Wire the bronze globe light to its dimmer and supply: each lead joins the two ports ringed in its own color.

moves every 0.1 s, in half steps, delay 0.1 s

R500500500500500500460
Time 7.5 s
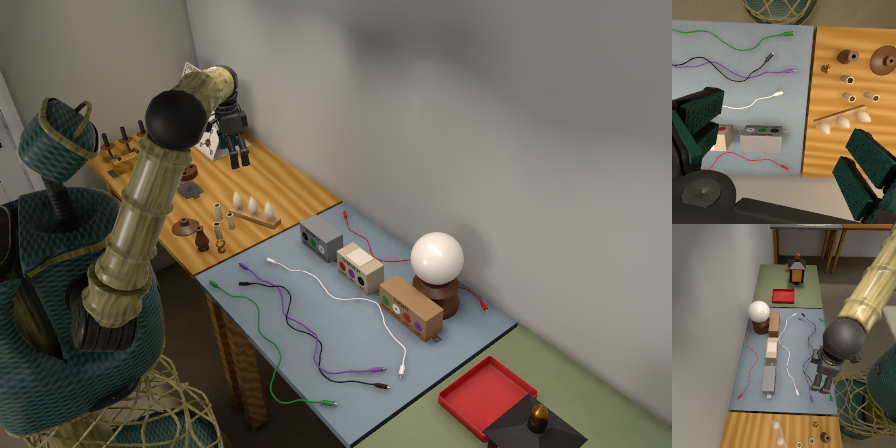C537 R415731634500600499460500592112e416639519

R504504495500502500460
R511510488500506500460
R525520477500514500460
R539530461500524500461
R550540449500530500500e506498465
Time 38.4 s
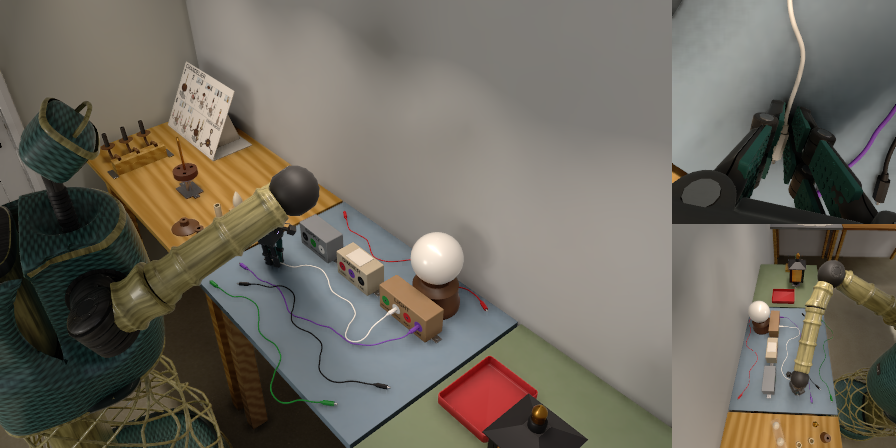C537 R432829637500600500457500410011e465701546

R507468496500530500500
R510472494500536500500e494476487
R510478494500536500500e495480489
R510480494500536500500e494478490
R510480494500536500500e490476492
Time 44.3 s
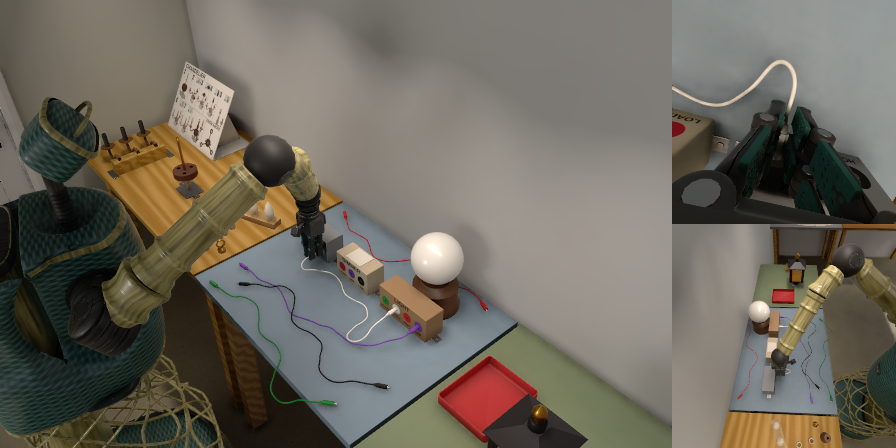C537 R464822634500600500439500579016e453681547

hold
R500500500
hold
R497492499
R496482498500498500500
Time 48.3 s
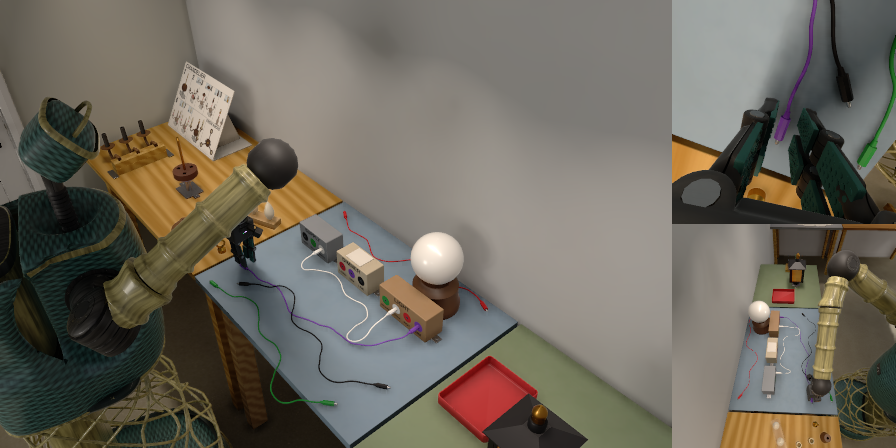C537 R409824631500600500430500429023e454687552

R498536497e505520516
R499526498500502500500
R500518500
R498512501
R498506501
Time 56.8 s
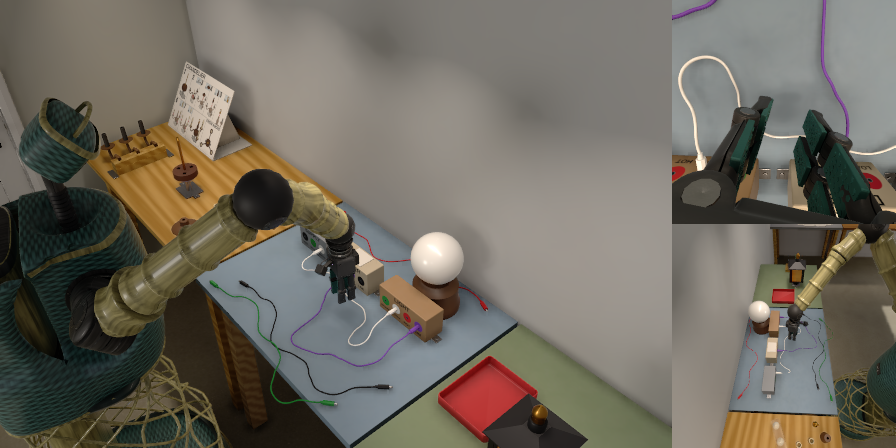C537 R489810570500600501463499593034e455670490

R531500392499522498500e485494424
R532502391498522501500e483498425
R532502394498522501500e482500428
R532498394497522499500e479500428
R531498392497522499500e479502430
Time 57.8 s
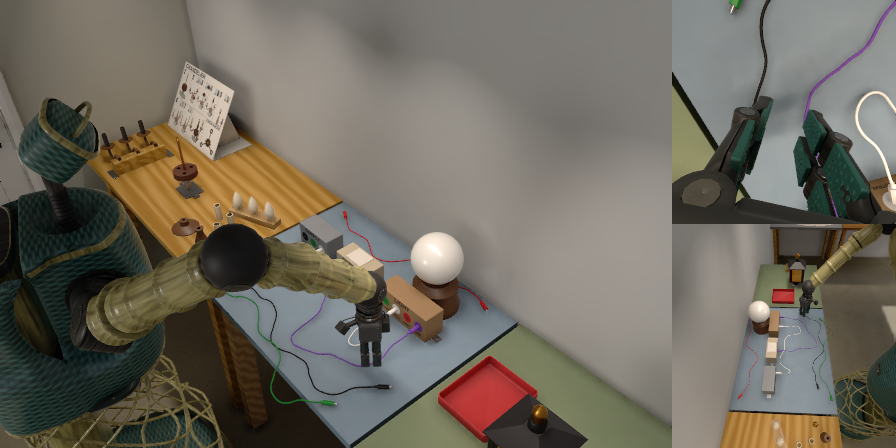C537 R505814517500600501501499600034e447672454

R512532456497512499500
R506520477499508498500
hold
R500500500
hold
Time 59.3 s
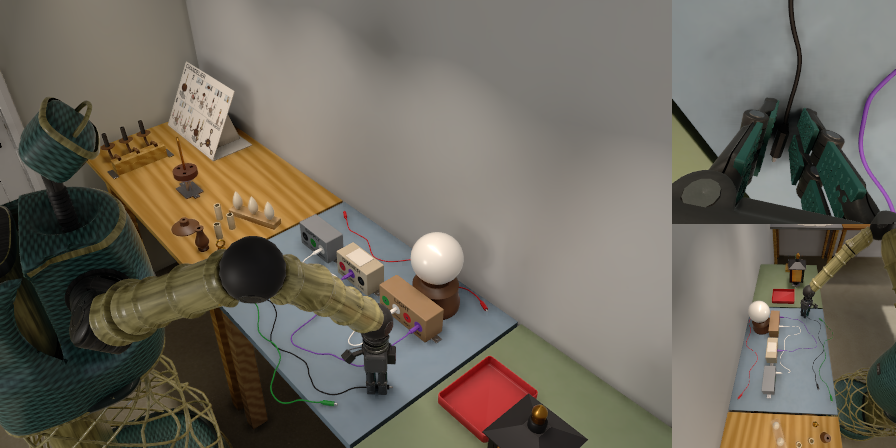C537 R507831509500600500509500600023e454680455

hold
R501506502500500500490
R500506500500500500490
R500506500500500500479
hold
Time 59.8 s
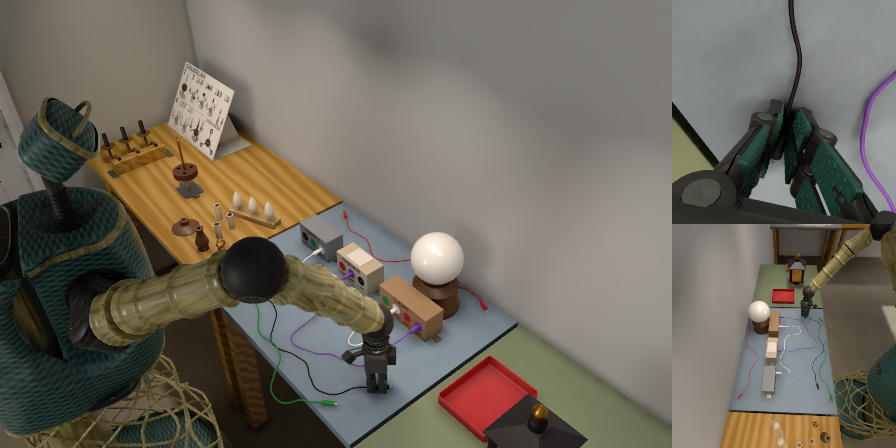C537 R507831509499600500509500600013e454680455

hold
hold
hold
hold
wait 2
R498494501
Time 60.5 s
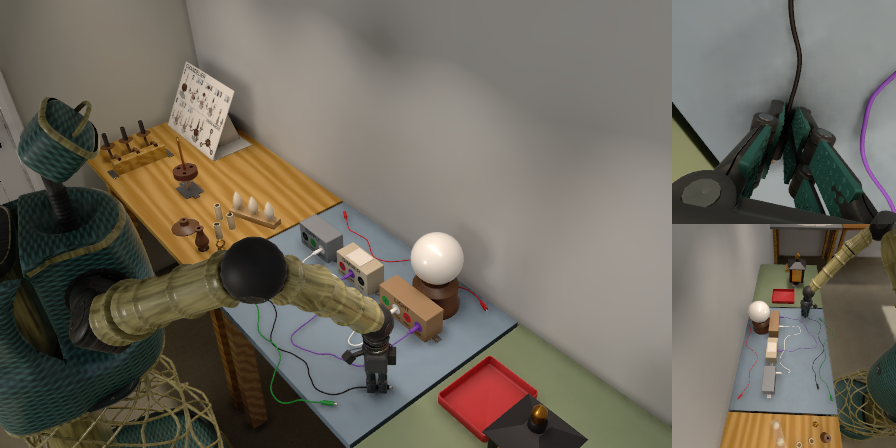C537 R507831509500600500509500600011e454680455

R498478504500498500500
R495454518500492500500
R489436535499484498500e475472495
R483436559499478498500
R476446577500474500500
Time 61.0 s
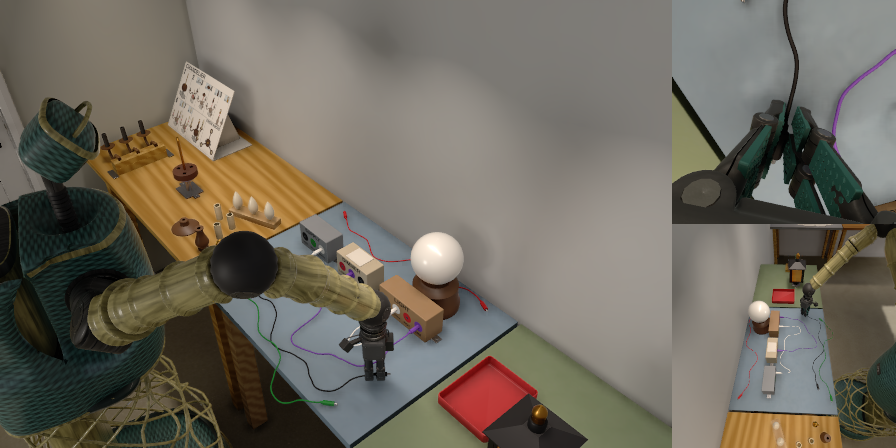C537 R506821514501600500500500600011e450676454

R471466592501474502500e504484540
R471482599501474502500e515494550
R470492600500474500500e521498558
R470494600500474500500e518498562
R470492600501476502500e517498563
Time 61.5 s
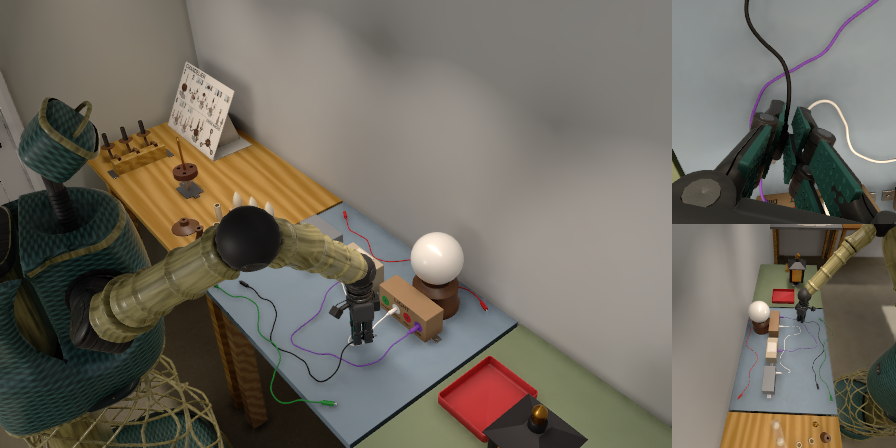C537 R498814542500600499474501597011e453671470

R468492602501476502500e516500561
R470492600502476499500e516500561
R470494600502476499500e515502564
R470498598503474501500e516506566
R472506594501474502500e516512566
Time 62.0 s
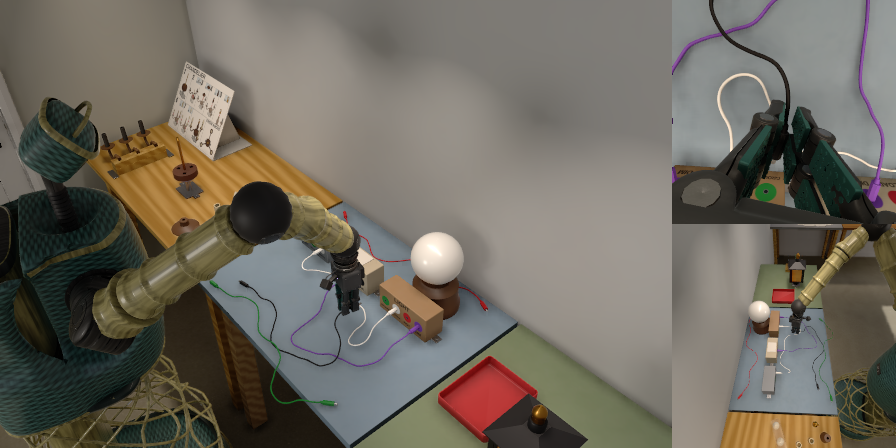C537 R489812568500600500453500588011e456671488

R477520582500476500500e520520564
R478532566500480500500
R486528545502486499500
R491520527503492501500
R496508512503496501500
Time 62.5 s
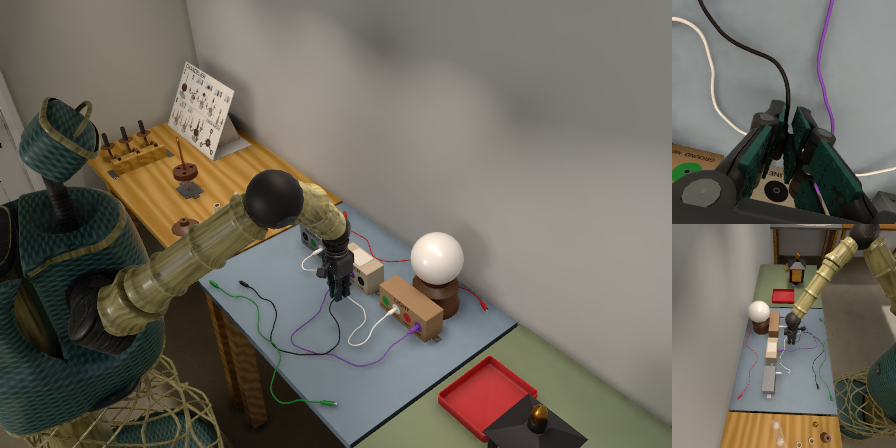C537 R484818584500600500439500579011e460676502

hold
hold
hold
R505502508
R515506519
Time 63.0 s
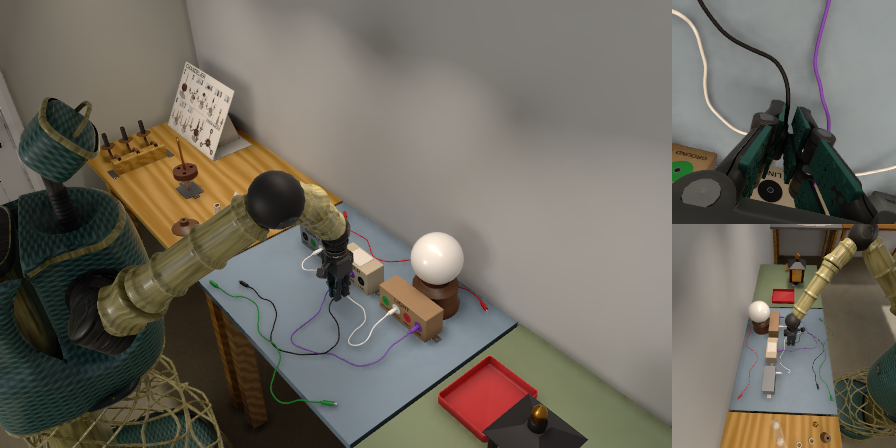C537 R485819585500600501439499579011e461677502

R525510531
R529512538e516526528
R526508533e514522522
R521502522e509514513
R516500514e505510508
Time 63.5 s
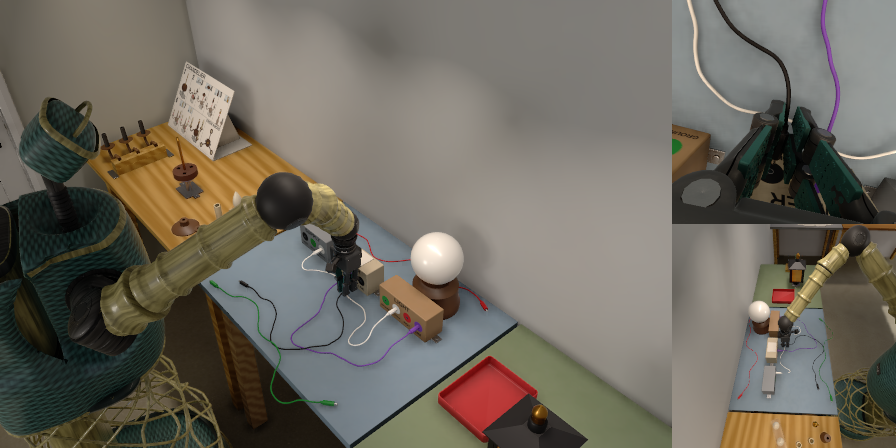C537 R491821593500600500439500579011e464682508

R515500512e505510508
R515500512e504508507
R516498514e504508507
R518498512e504508507
R518498512e503506508
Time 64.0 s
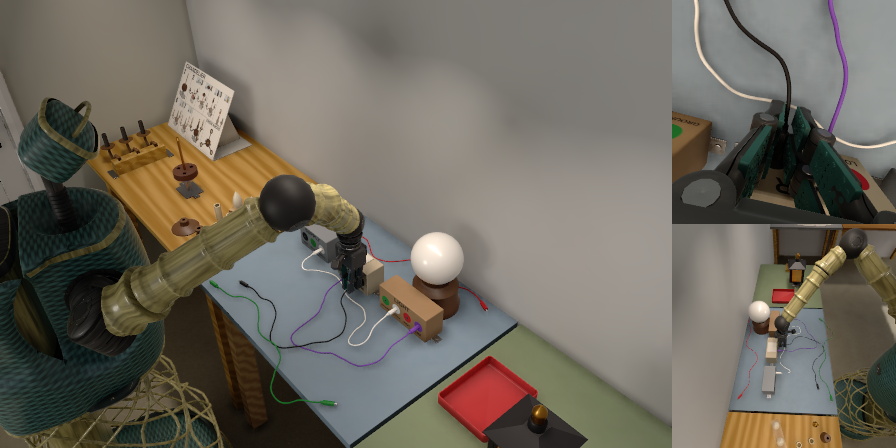C537 R494821595499600499438500579011e466685510

Re500502504
R514498510
R514498510502500496500
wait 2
R505498504
R496500498
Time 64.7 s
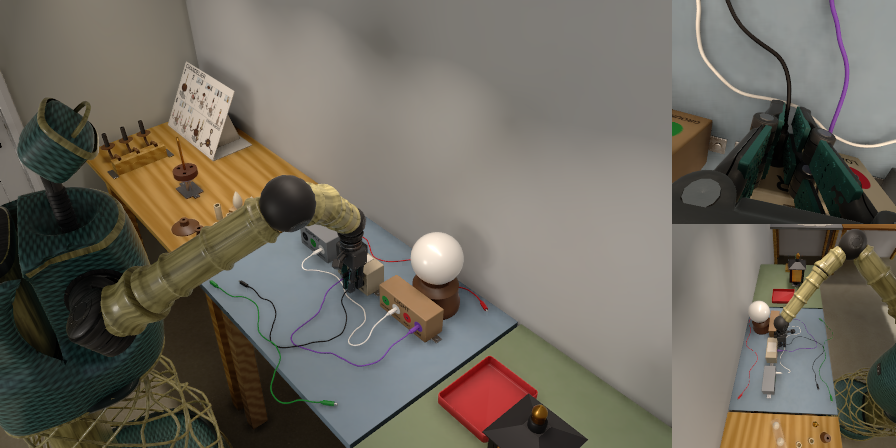C537 R494821595499600499438500579011e466684510

hold
R496498498
hold
hold
R496498498500500500523
hold
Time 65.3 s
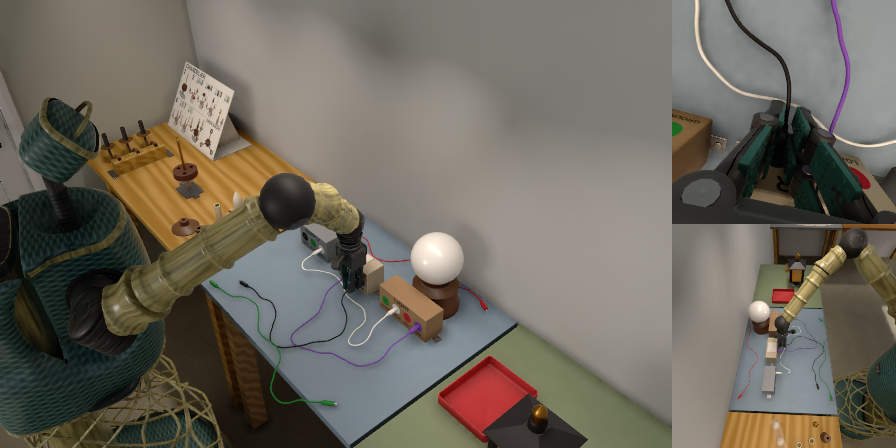C537 R494822595500600500438500579011e465683510

R497498499
hold
R497494499
R495480496
R484464486500506500500e486476478
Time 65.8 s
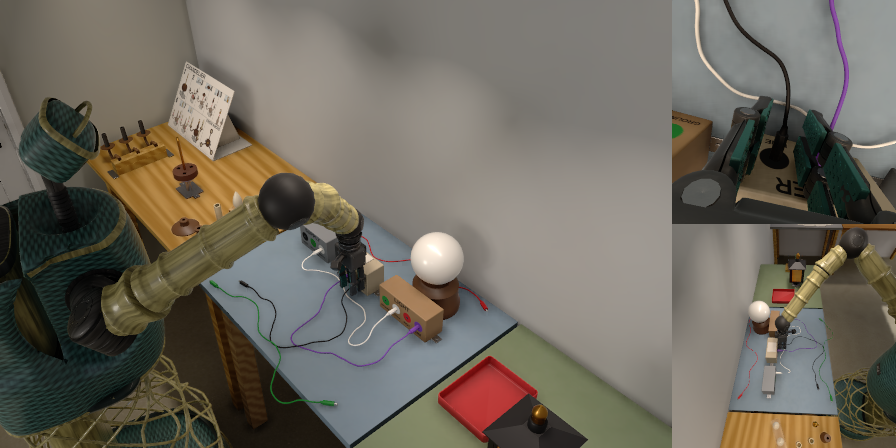C537 R494821595500600500438500579034e465683509

R468448473500514500500e473458465
R459452448498520501500e465448453
R464468418498524501500e464450440
R472488397500526500500e468460428
R479498390500526500500
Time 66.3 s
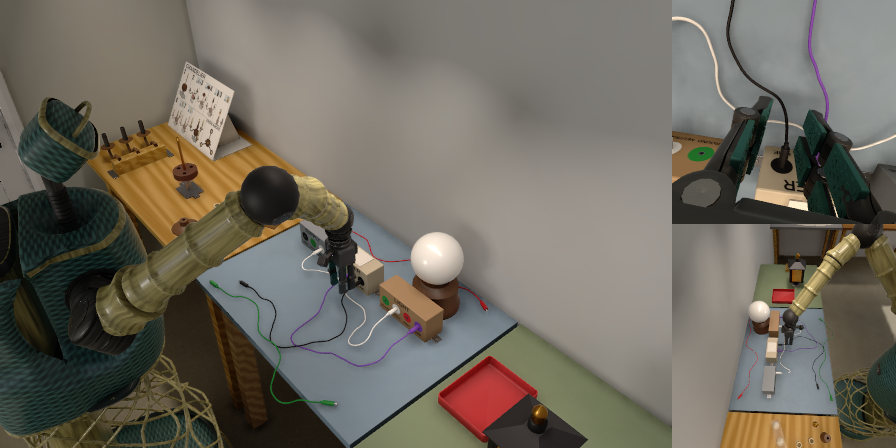C537 R486810581500600500452500588034e456670495

R481500389498526501500
R482500390498526501500e468476428
R482500390498526501500e467478423
R481502389498524501500e465480427
R481502389498524501500e460478431
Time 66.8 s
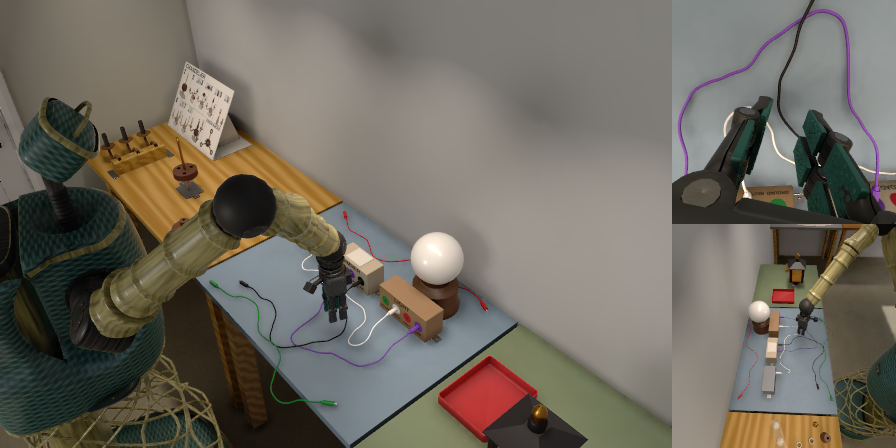C537 R481810551500600500474500597034e447663475

R479500390498526501500e458480432
R482500390498526501500e456482431
R482500390498526501500e452484433
R482506390497526499500e454488439
R483512392497526499500
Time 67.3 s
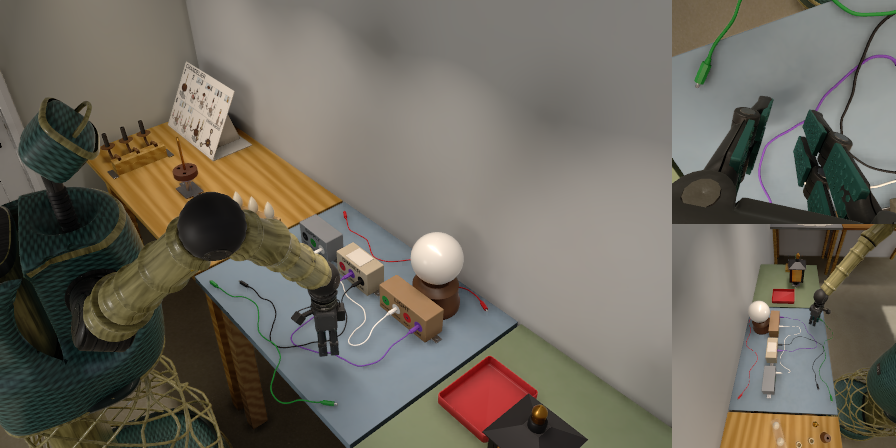C537 R476811522500600501497499600034e435659455

R484524401497526499500
R488538415498524501500e491500482
R490540437498518501500e505506492
R493532457497512499500e508504502
R496518476497508499500e505500508
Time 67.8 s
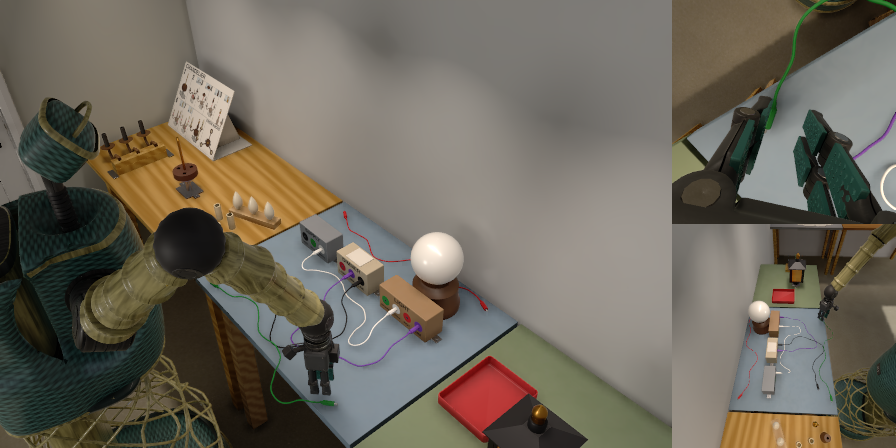C537 R472819500500600501518499598034e432660449

Re503498508
hold
hold
hold
R499508503500500500489
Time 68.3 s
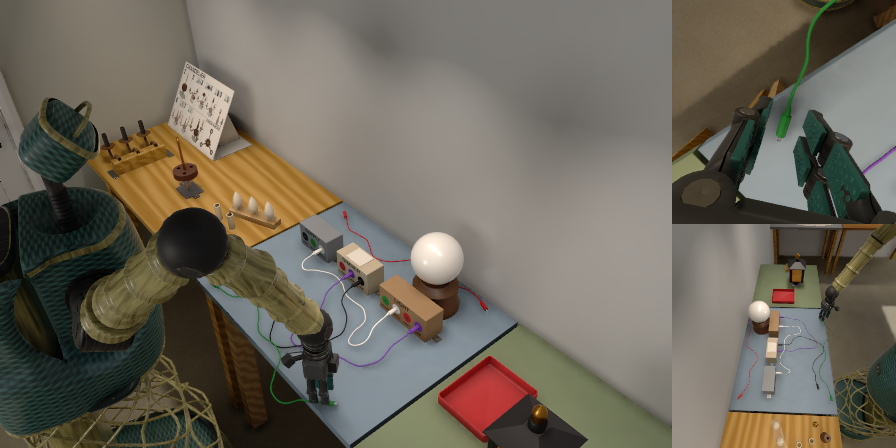C537 R472820498500600500520500598034e432660450

R498520504
R499534506
R499540506e536514534
R498536504e532514527
R498526501e523510521
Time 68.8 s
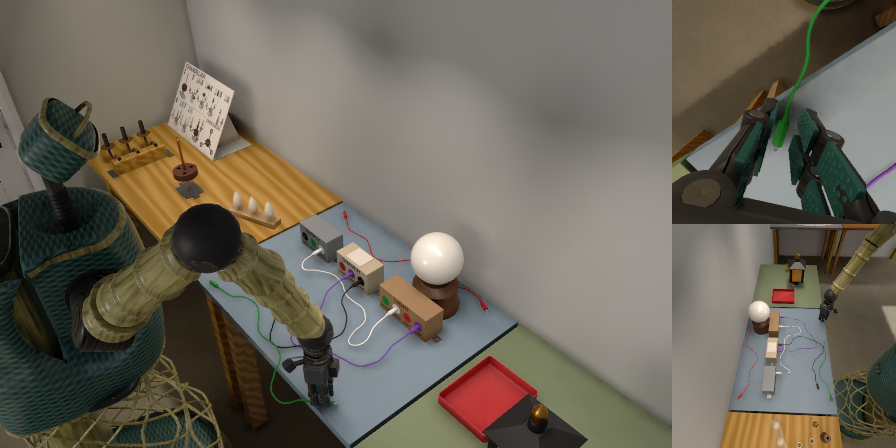C537 R472828499500600500520500598023e440663457

R498516501e515506516
R498512501e510504512
Re506504506
R500508500500498500490
R500508500500498500490
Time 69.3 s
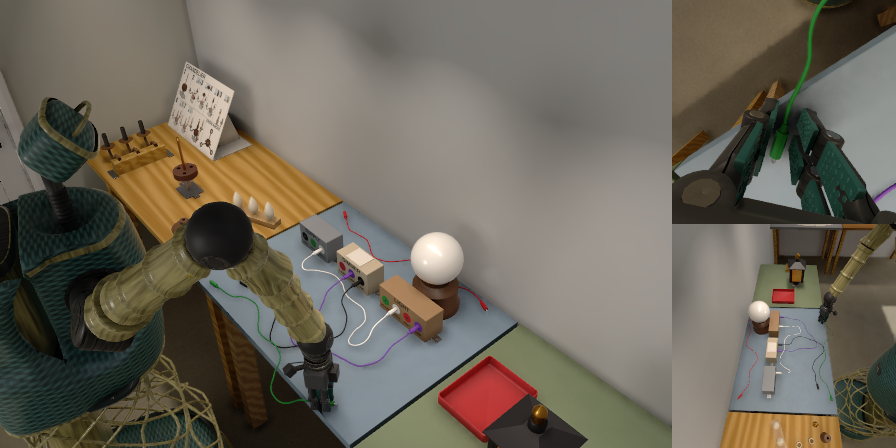C537 R472830499500600500520500598023e441664458

R500508500499500498490
R500506500499500498486
hold
hold
R499506498
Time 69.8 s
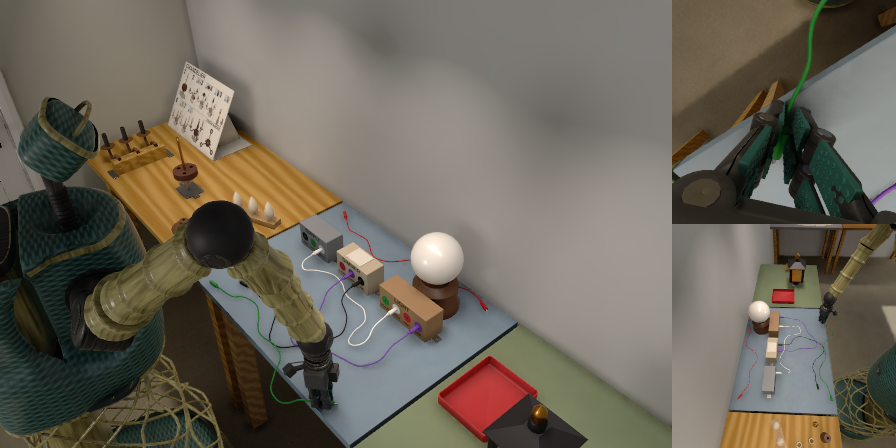C537 R472831499500600500520500598011e442663459

hold
hold
R500494500
R501478502500498500500
R506452517500488500500e467490460
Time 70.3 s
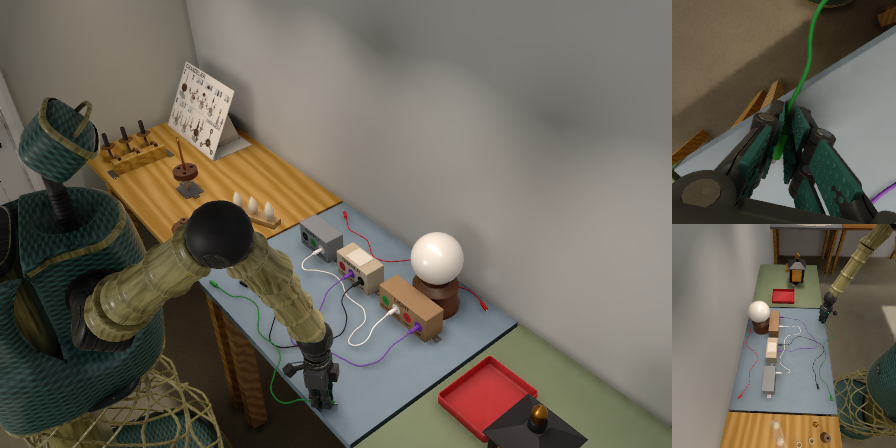C537 R472829499500600500519500598011e440662458

R513434535500478500500e463492450
R525436558500472500500e481498470
R535450577500466500500e506508494
R542470592498466501500e531518518
R544484598501466502500e543524534
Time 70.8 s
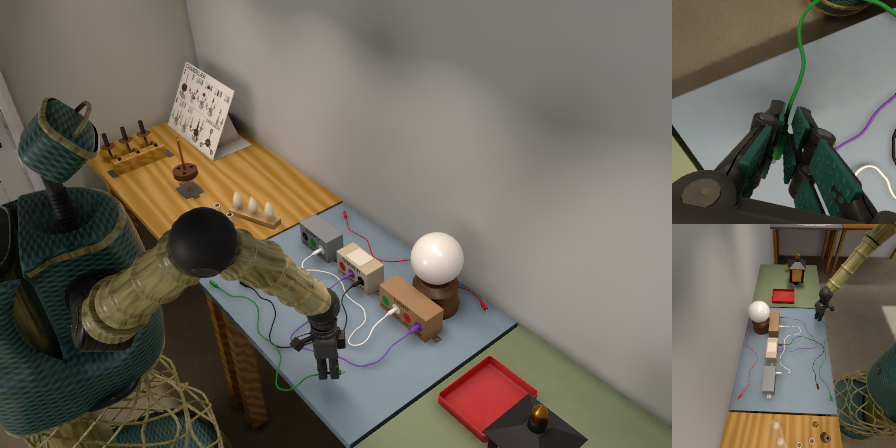C537 R479815515500600499493501600011e438663454

R547490598503468501500e549526542
R547490598502468499500e547526543
R545490599502468499500e546528549
R545492599502468499500e544530550
R546496597502466499500e545532555
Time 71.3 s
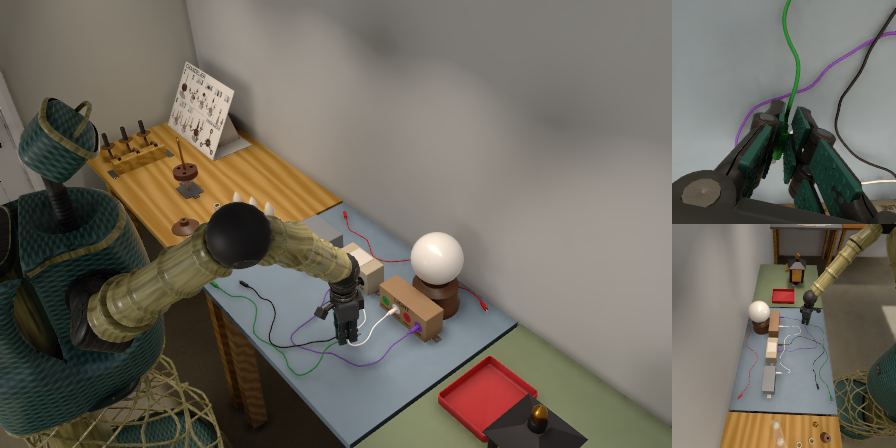C537 R491812542500600499463501593011e451670467

R542504592502466499500e544534557
R536520582502470499500e545538555
R532532568502474499500e541542549
R522530545502480499500e530534535
R513520527502488499500e519522521
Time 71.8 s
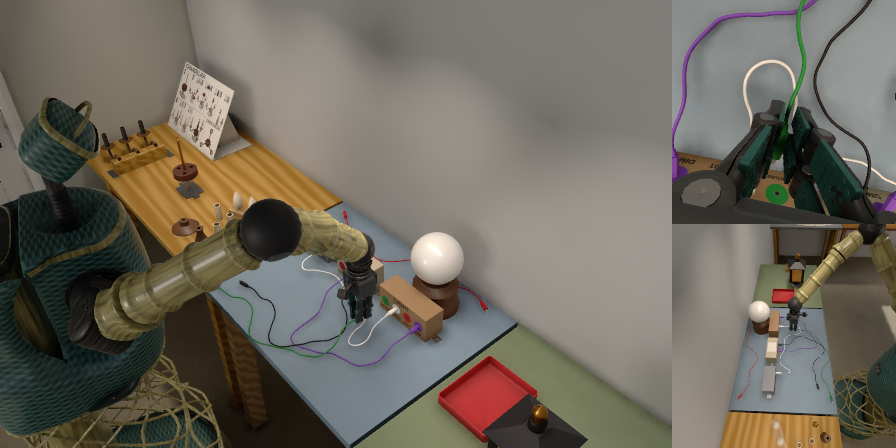C537 R500818561500600499440500580011e461679481

R505510511502494499500
hold
hold
hold
R505502508
R515506519
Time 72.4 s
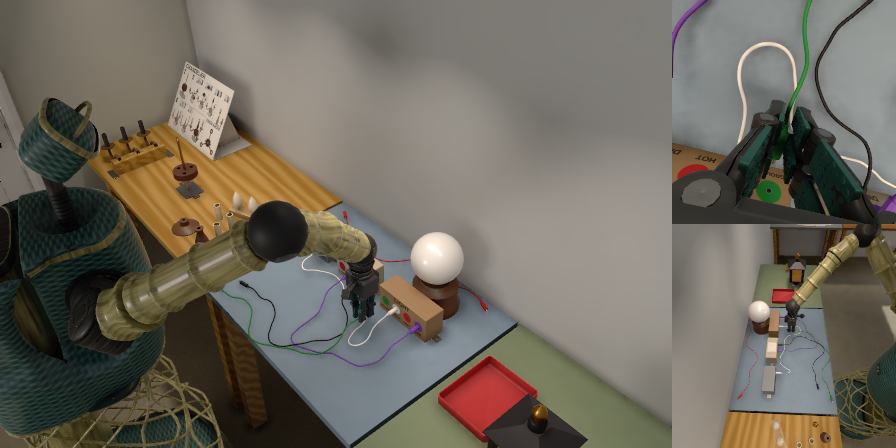C537 R501819563500600500438500579011e463681482

R524510530
R530512535
R529508531
R521504522
R517498515e507512507
